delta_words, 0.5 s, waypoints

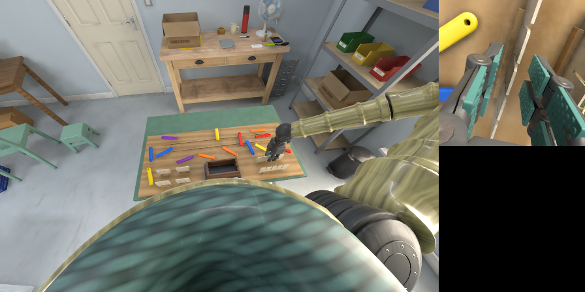R 310 772 434, 0 100 0, 15 0 -99, 30. Base. Head -15 57. Camera 849, 0 83 55, 100 0 0

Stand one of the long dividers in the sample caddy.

R left 1 tipaway 0 close 30 B500500500
